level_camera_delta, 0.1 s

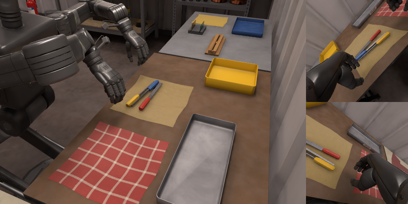R -142 513 740, 1 100 -1, 86 -1 -52, 29, tips 15 24 124, 21 69 125, 4 69 126, -13 70 122, -28 71 109. L -82 513 1026, 1 100 0, -78 0 62, 36, tips 15 -21 125, 21 -72 126, 4 -73 125, -12 -73 122, -28 -75 109. Base. Camera 607, 0 59 81, 100 0 0

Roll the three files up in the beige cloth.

R499500501500500500501t500499500i500500500m500500500r500499500l500500500 L499500501500500500501t500500500i500500500m500500500r500499499l500500500 B470506455
